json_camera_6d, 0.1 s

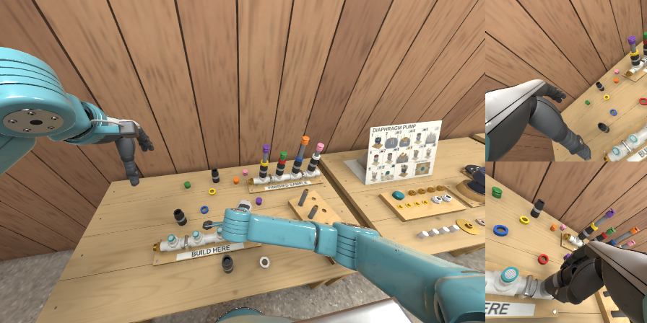R -1 223 604, 0 73 69, 27 -66 70, 37, tips 14 20 124, 22 71 125, 4 72 125. L -239 1 384, 0 73 68, 17 67 -72, 96, tips 15 12 123, 21 -106 124, 4 -106 125. Base. Camera 701, 0 -73 -68
{"right": {"position": [-0.001, 0.223, 0.604], "rotation": [-0.964, -0.180, 0.197, 0.267, -0.661, 0.701], "gripper": 0.037, "thumb": [0.014, 0.020, 0.124], "index": [0.022, 0.071, 0.125], "middle": [0.004, 0.072, 0.125]}, "left": {"position": [-0.239, 0.001, 0.384], "rotation": [0.985, -0.119, 0.127, 0.174, 0.669, -0.723], "gripper": 0.096, "thumb": [0.015, 0.012, 0.123], "index": [0.021, -0.106, 0.124], "middle": [0.004, -0.106, 0.125]}, "base": [0.000, 0.000, 0.000]}

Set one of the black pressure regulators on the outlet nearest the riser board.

{"right": {"position": [0.000, 0.224, 0.604], "rotation": [-0.991, 0.090, -0.094, -0.131, -0.674, 0.727], "gripper": 0.043, "thumb": [0.014, 0.016, 0.124], "index": [0.022, 0.074, 0.125], "middle": [0.004, 0.074, 0.125]}, "left": {"position": [-0.239, 0.001, 0.384], "rotation": [0.985, -0.118, 0.128, 0.174, 0.669, -0.723], "gripper": 0.096, "thumb": [0.015, 0.012, 0.123], "index": [0.021, -0.106, 0.124], "middle": [0.004, -0.106, 0.125]}, "base": [0.000, 0.000, 0.000]}
